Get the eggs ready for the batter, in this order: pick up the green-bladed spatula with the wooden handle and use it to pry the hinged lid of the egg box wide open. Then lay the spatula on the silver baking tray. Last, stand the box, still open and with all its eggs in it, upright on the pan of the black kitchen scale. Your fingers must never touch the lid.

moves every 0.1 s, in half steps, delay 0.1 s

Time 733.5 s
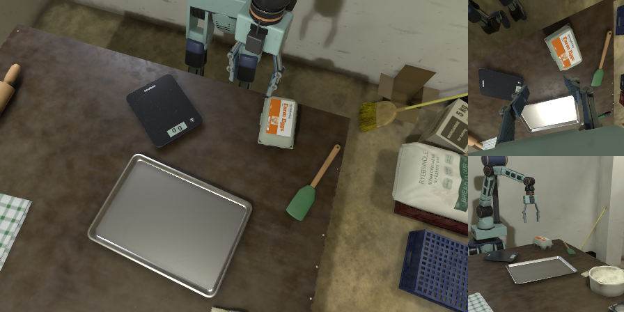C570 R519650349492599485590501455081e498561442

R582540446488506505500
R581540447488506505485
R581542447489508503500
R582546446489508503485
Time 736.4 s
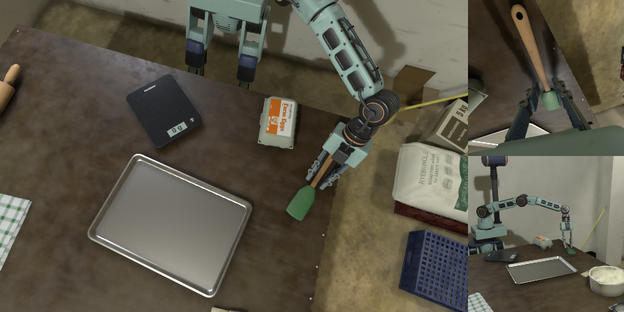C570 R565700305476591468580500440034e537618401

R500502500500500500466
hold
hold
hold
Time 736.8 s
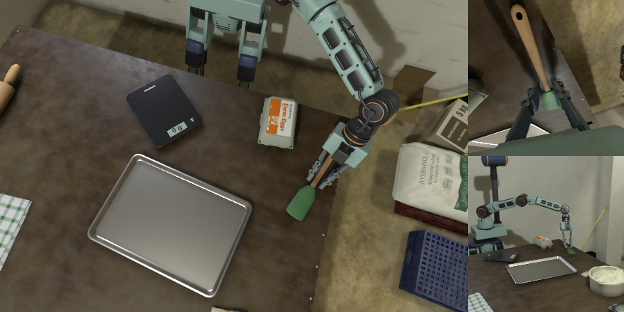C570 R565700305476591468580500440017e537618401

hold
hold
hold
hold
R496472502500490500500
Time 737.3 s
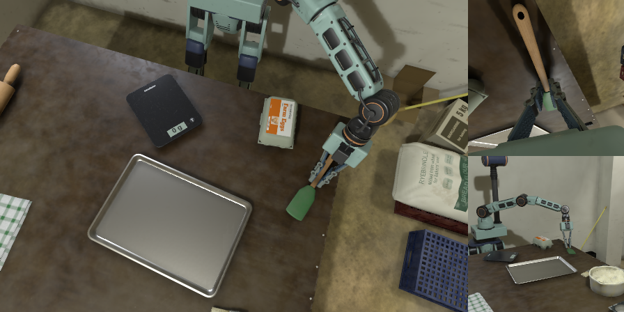C570 R565700305476591468580500440015e537618401

R491442504500480500500
R482424508501470498500
R473426515501464498500
R462432522501462498500
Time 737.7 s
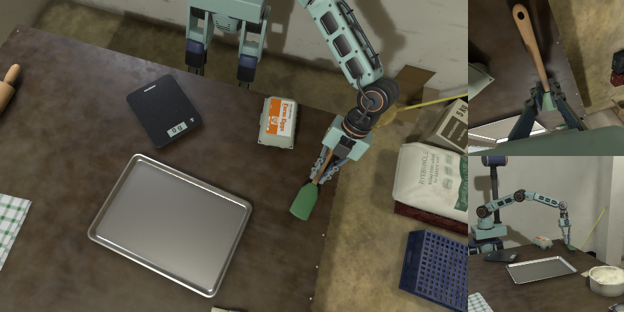C570 R562689307482592464589500455015e529600406

R455438527503462499500
R446446529502462501500e421422533
R442456533502462501500e420432535
R438462536503462499500
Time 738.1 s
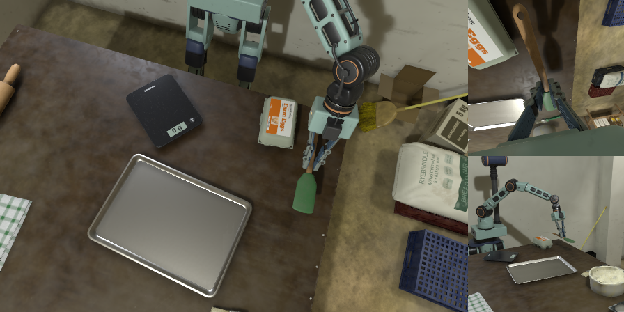C570 R552676313493592461598500482015e512582414

R436468535503462499500
R433474536503462502500
R431480539503462502500
R431484539503462499500
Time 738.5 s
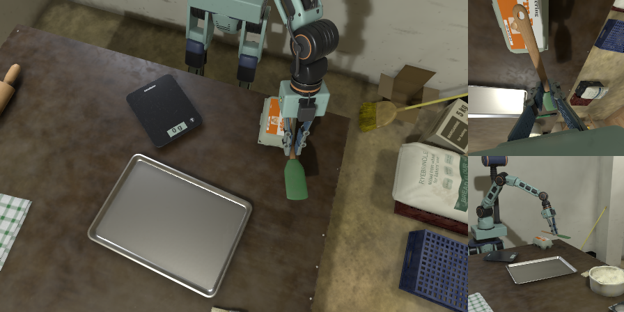C570 R537669320504592461599500511015e497572422

R430488538503460499500
R430492538503460499500
R431496539502462501500
R430498541502462501500
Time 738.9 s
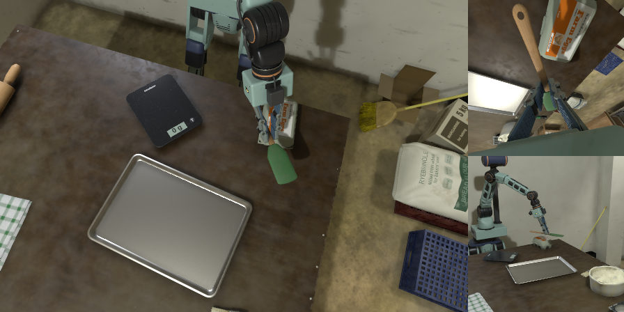C570 R524667328514592465593500536015e485568429

R428502541503460502500
R429506540502460501500
R431510539502462501500
R430512541502460501500e435510520
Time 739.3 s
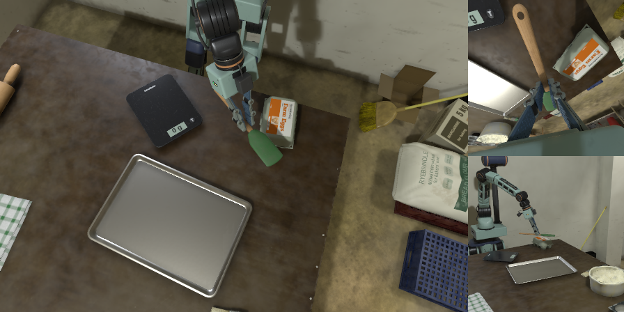C570 R507668338524593472577500564015e469567437

R433518540502460501500e435516516
R432524542502460501500e439520513
R438530540502462501500e444522509
R443540539502462501500
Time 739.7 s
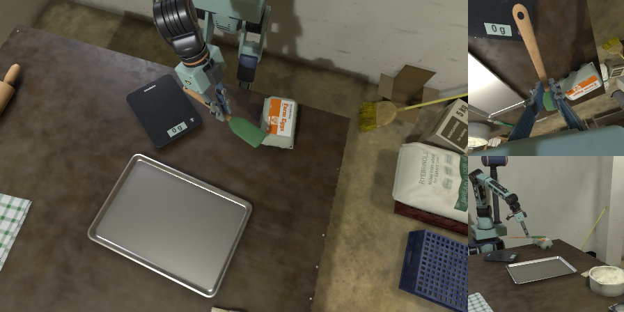C570 R494671346529593479557500582015e459570439

R451550537502462501500
R470558529501464503500
R489560519501468503500
R507552508499476502500
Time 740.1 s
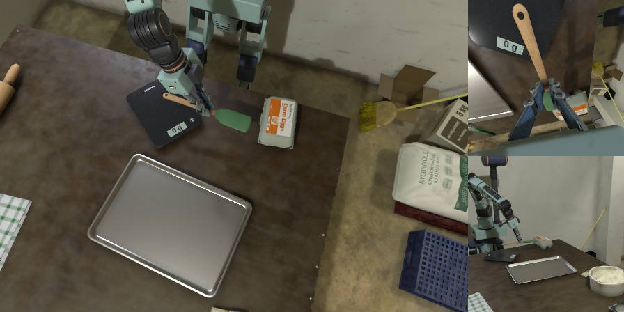C570 R483682353533594489532500595015e447577439

R513540501500486500500
R510520499500494500500
hold
R500500500
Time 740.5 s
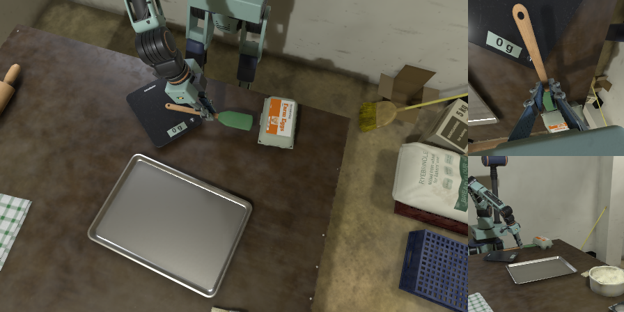C570 R485691354534594493520500598015e445582434

hold
R503500502
R515504511500498500500
R528510519
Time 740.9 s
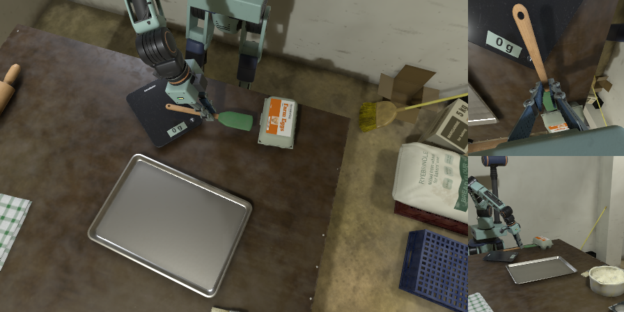C570 R486691355534594493520500598015e445581434

R528510516500498500500
R521504508500498500500
R516500500
R514500499
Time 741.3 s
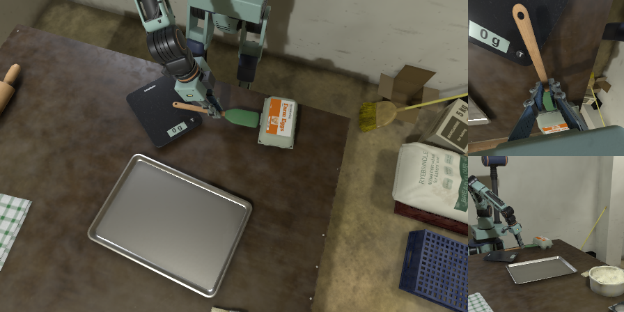C570 R491693357534594494518500598015e447580433

R508500498
hold
R503492499
R503486499
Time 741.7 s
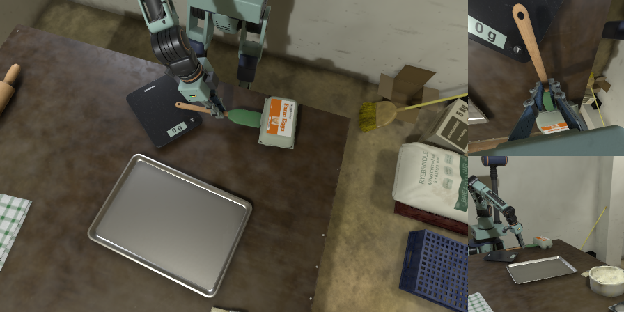C570 R492693357534594494518500598015e447580433

R502482501
R502482501
R502482501
R503480499
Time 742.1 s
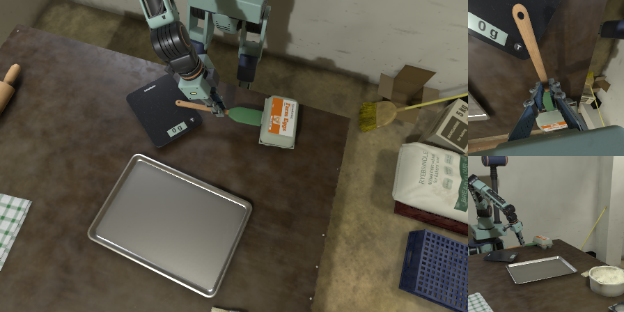C570 R493689357534594494518500598015e448578435

R505474499
R508466498
R515456497
R523452497
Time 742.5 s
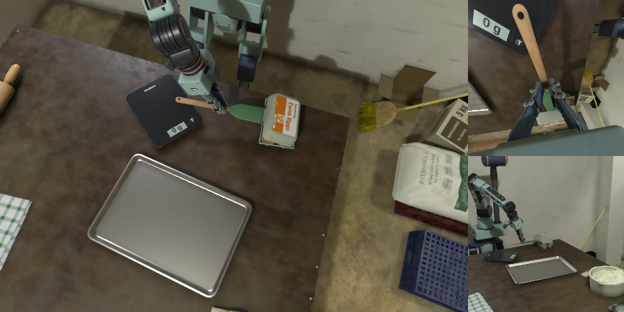C570 R494682357534594494518500598015e451575437

R534450494
R542452492
R554456487
R563466488
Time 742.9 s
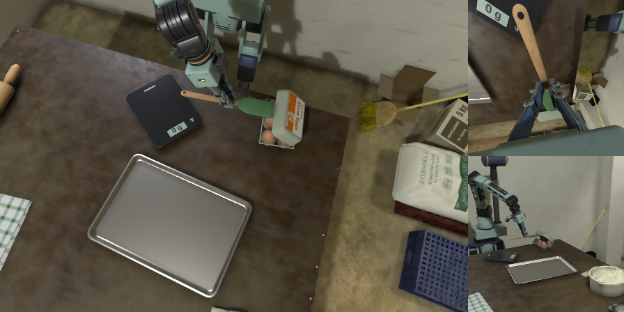C570 R502672355534594494518500598015e456572437

R567480488501500503500
R570488487
R570500487500500504500
R568506486500500504500
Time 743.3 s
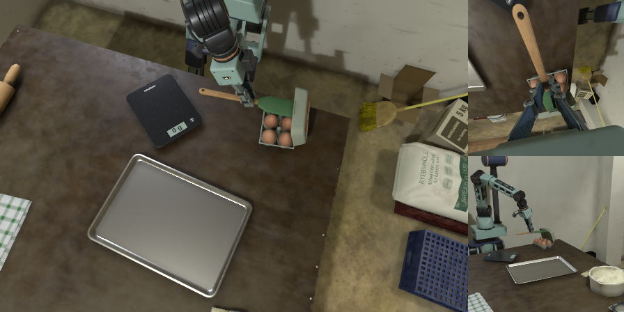C570 R517668352532595494518500598015e464571432

R568516486500500507500
R565524487500500507500
R560532488500500507500
R550536489500500507500
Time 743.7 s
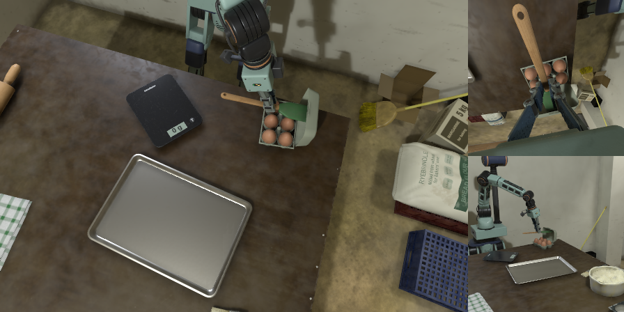C570 R532672350527596495518500598015e473574424

R537536491501500505500
R526530494500500504500
R511516497
hold
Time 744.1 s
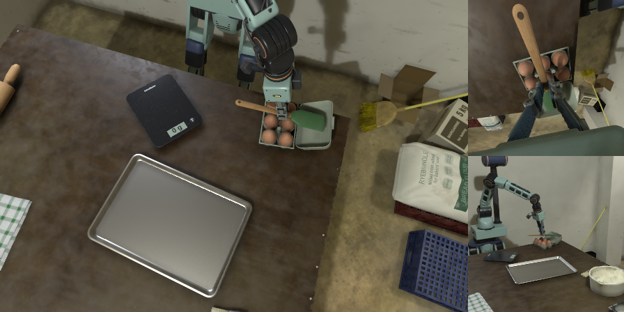C570 R539679348523597496518500598015e478577418

R499500502
hold
R496496500
R474484497500502500500e482498508
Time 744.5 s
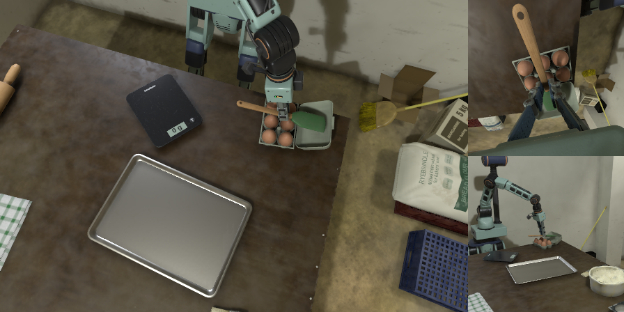C570 R539679348523597496518500598015e478577419

R450470490501504498500
R426468476500508496500
R413476464500510496500
R406486451499512495500
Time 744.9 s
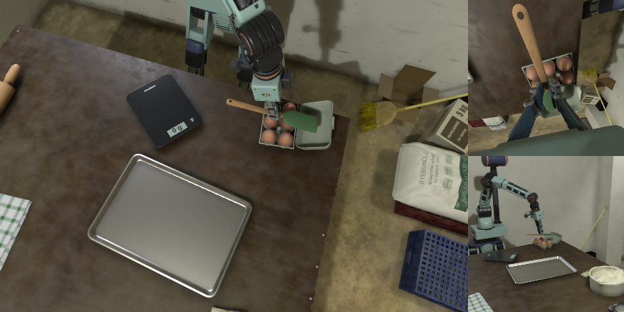C570 R527674345524597495522500597015e470577422

R406494443499514495500
R409502441499514495500
R410506439499514495500
R412512436496514495500
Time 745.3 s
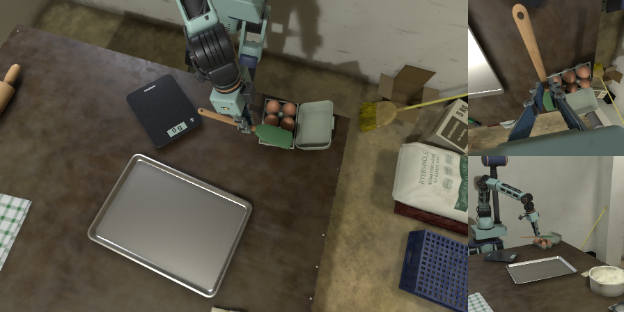C570 R509672334527596492530499595015e464581420

R412516436496514495500
R415518435496514495500
R417522436496514495500
R418528434496514495500
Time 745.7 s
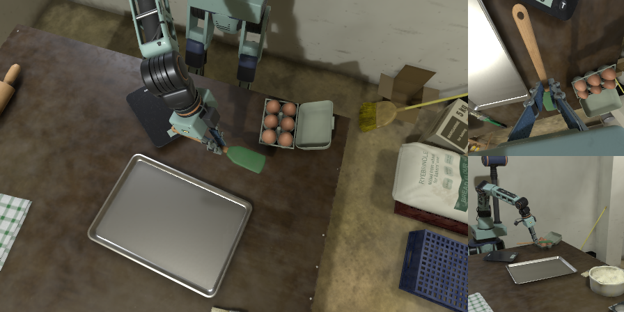C570 R490676320530595488540499592015e457590414

R421532436496514495500
R422536435496514495500
R426542437496514495500
R432550442496514495500
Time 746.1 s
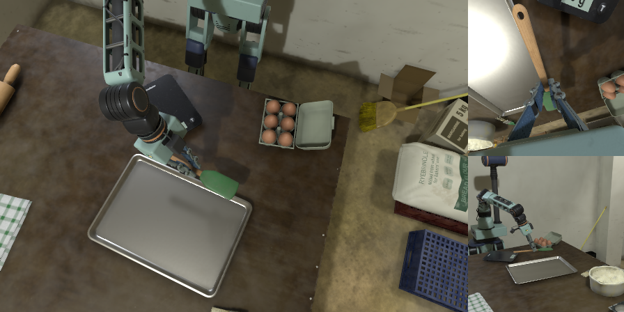C570 R471683305533593482550499587015e454611403

R444552449495512497500
R460544465497508498500
R476538477498506499500
R486528488
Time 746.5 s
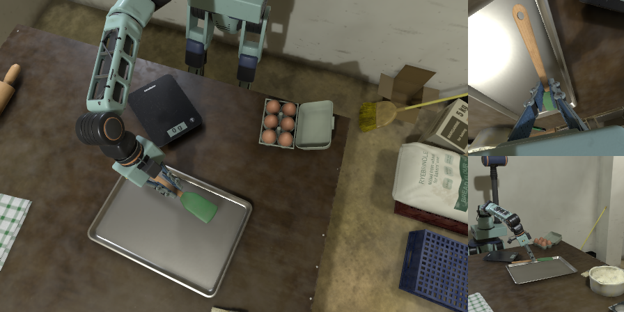C570 R460694296534591478556499583015e456627396

R494520494
R496516495
R498516496
hold
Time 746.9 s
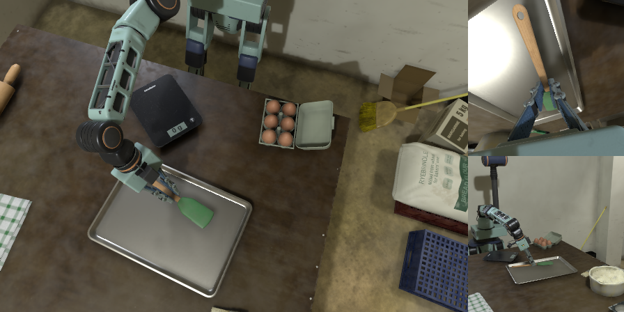C570 R458699294534591477557500582015e458631395

hold
hold
R500500500
R500500500498502499515
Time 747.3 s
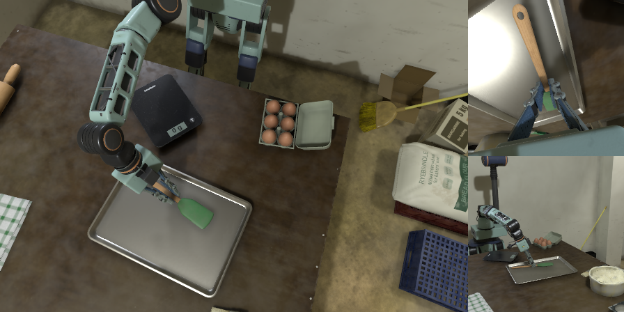C570 R458699294533591477557500582015e458631395

hold
R500498500500500500500
hold
hold
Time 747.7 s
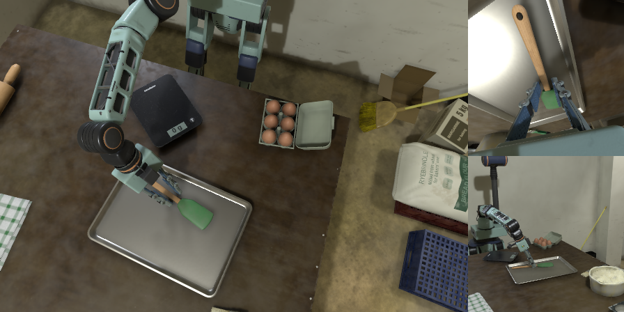C570 R458699294534591477557500582030e457631395

hold
hold
hold
R509474508498498499506
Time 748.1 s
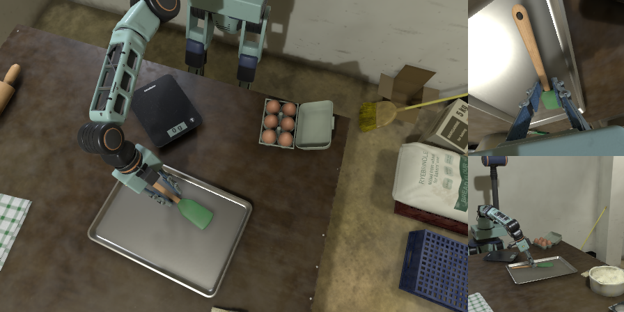C570 R458699294534591477557500582030e457631395

R525450517497496498514
R546438533496492495500
R567446548496488491515e459416555
R580456558495486488500
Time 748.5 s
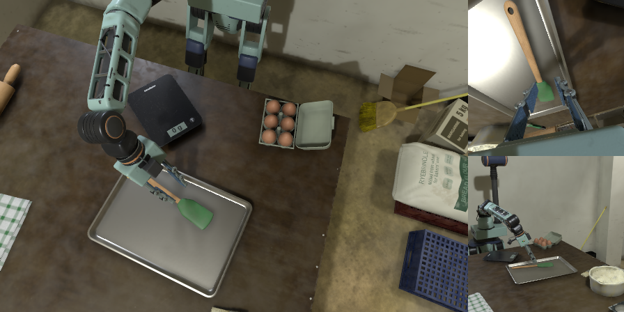C570 R464691298536590476555501584044e452618401

R585464561494486487511
R588474560494486487500
R586480559494486487509
R587484562496484486500
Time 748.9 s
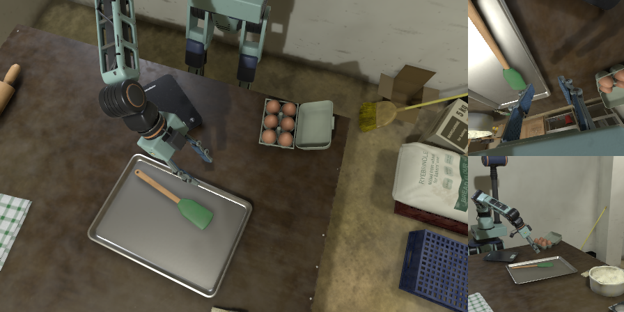C570 R484683312547585475545501589063e444600415

R589486563496484486500
R590490561496484486500
R588492560496486486500
R590496561496486486500
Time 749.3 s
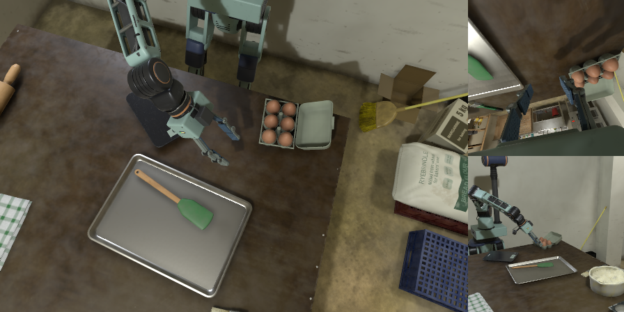C570 R503680325557579478535500594068e442595422

R587498562496484486500
R587500562497484485500
R585504561497486485500
R581510556497488489500
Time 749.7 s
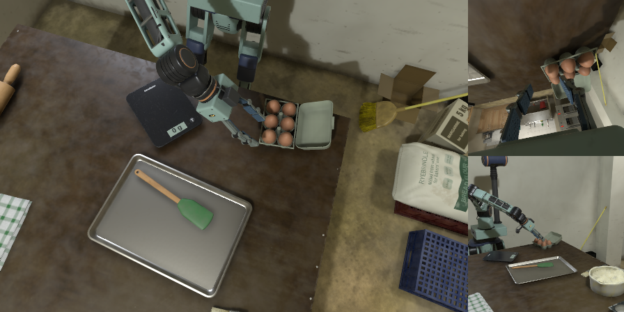C570 R520679337565573482526500596068e440595424

R571512550498490492500
R554516538500492493500
R533518523
R516512512
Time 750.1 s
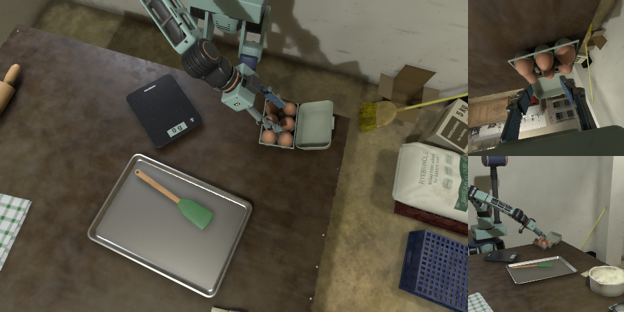C570 R536683348572568486519500598068e439597422

hold
R500500500
hold
R500502500
R500516500
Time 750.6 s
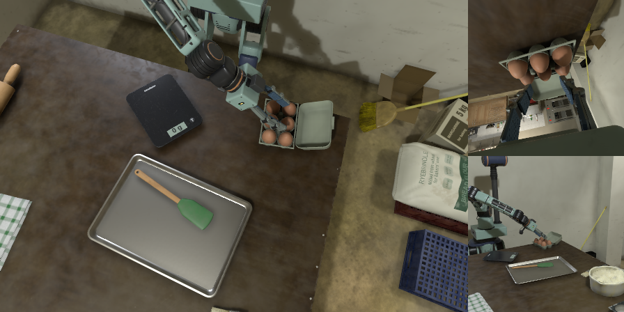C570 R537684349572568486519500598068e439598422

R503528499
R503530499
R499524502
R497518501500502500500
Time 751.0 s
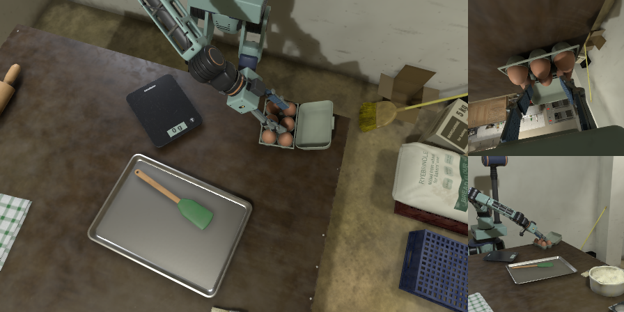C570 R538689349572568486519500598068e439601420

R500514500
R500508500
hold
hold
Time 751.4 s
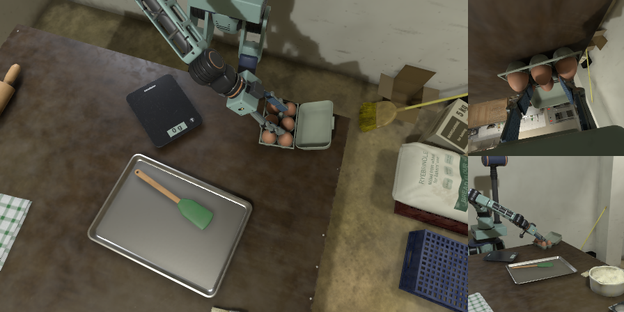C570 R537691349572568485520500598068e438602419

R500502500502500501491
hold
hold
hold
hold
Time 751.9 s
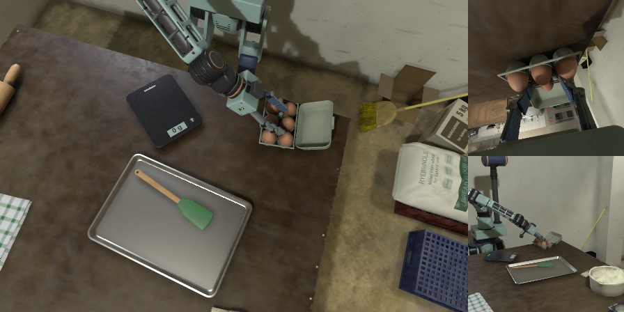C570 R537691349572568486519500598063e439602419

hold
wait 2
R489488503500502500500
R471474506500504500500
R445462512500510500500
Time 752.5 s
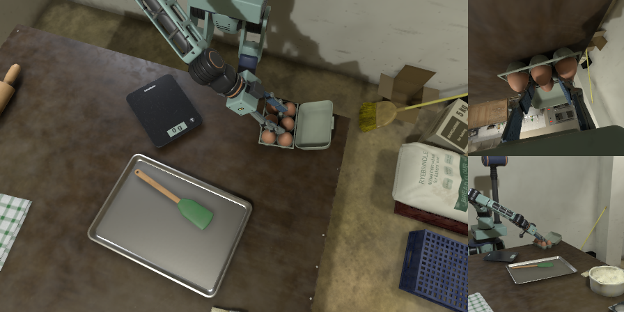C570 R536690349571568485521500598062e437600422

R424462516501516498500
R406470520501522498500
R397476522500526500500
R397482522500526500500
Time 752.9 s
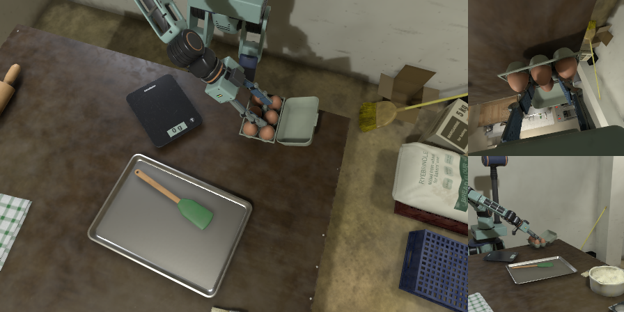C570 R521683352569568477531500595062e431594435

R400486521500526500500
R397490522501528498500
R397492522501526498500
R396494521500526500500
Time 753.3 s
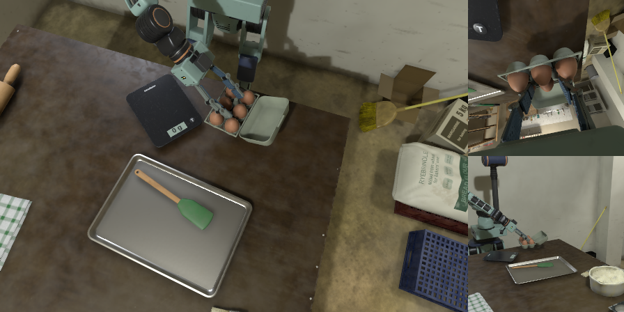C570 R496680358562568461553500585062e424589459

R396496521500528500500
R397500522500528500500
R395502523500528500500
R396504521500526500500
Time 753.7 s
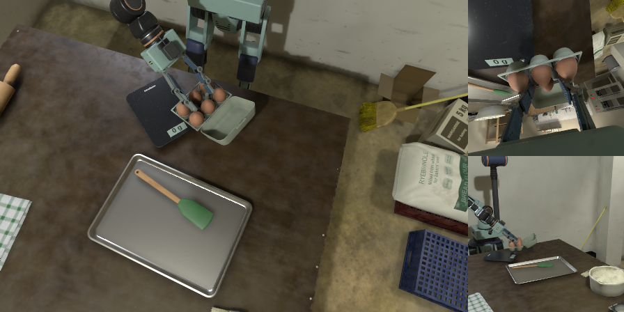C570 R473680363553568449569500572062e423588475

R400508521500526500500
R408512519500524500500
R423514518500518500500
R446514510500510500500
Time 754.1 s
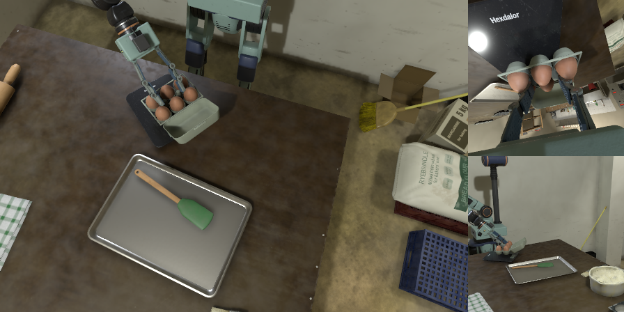C570 R454682367544568441580500559062e422590484

R465514508500506500500
R481512505
R487510502499502502500
R490510501
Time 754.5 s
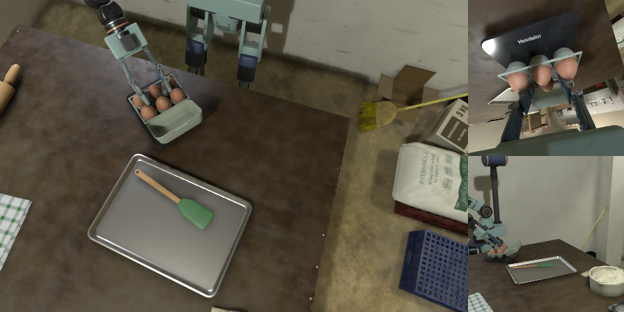C570 R445685369541568439584500555062e420592487

R492510502500502500500
R496506502
hold
hold
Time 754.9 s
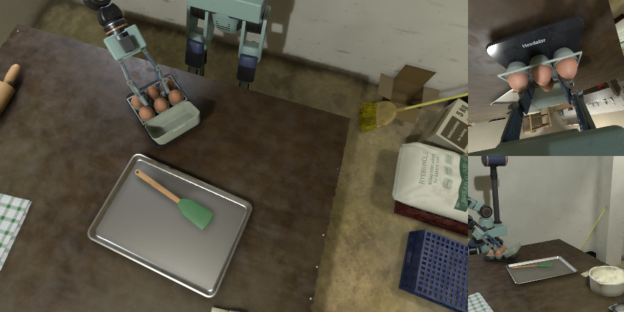C570 R444686369540568438584500554062e420593487

R500500500
hold
hold
hold
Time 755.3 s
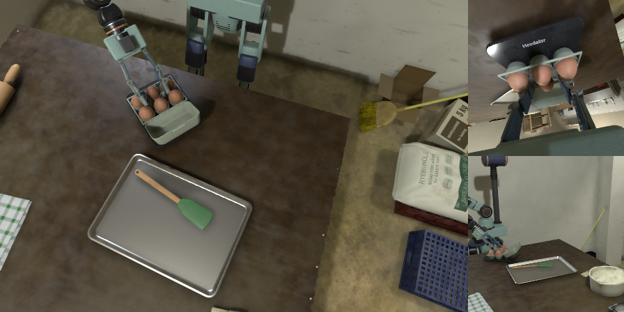C570 R444686369540568438584500554062e420593487

R500498500
hold
hold
hold
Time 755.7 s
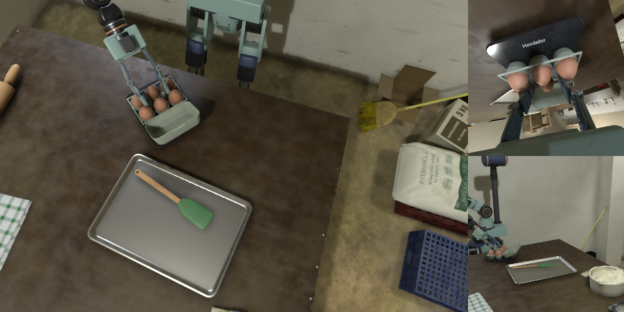C570 R444686369540568438584500554062e420593487

R500500500500500500510
R500500500500500500507
hold
hold
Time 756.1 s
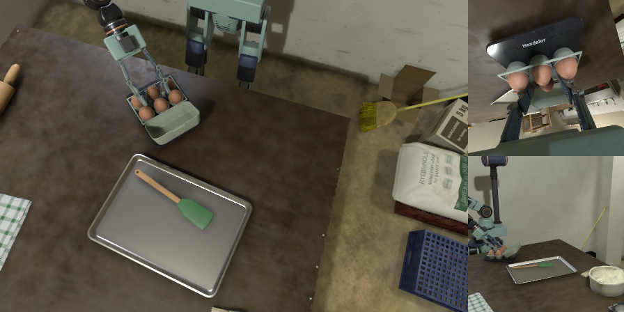C570 R444686369540568438584500554069e420593487

R500496500
R499476502
R497450505
R493426512
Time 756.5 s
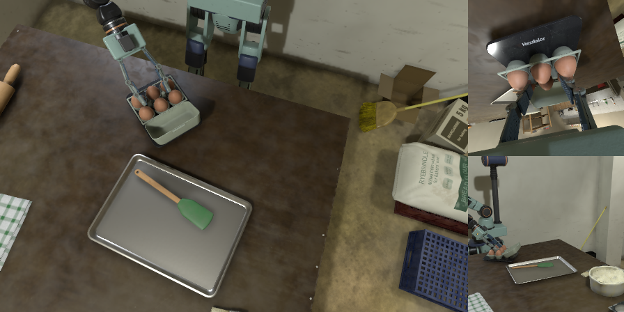C570 R443683369539568438584500554069e423590489

R489414519
R482412527
R479418532
R480438530
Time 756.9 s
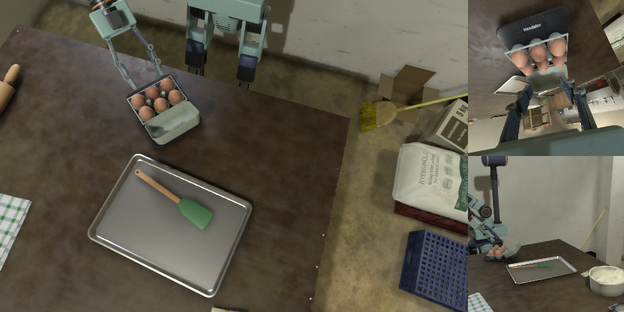C570 R441667373539568438584500554069e430583495

R485460526
R492480514
R497494505
hold
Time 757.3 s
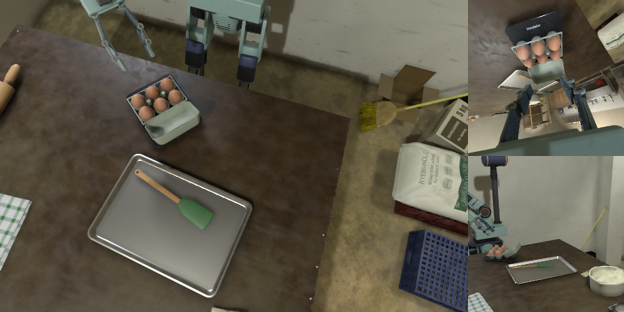C570 R438657378539568438584500554069e435580501

hold
hold
hold
hold
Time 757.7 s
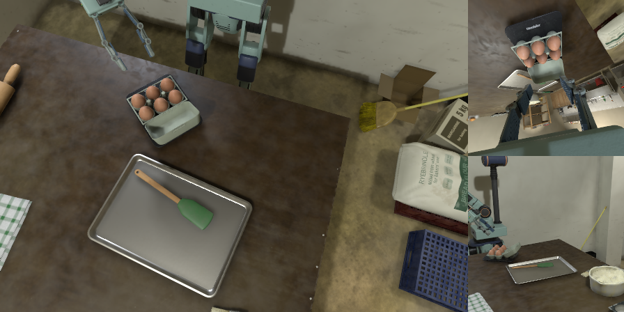C570 R438657378540568438584500554069e434581501

hold
hold
hold
hold
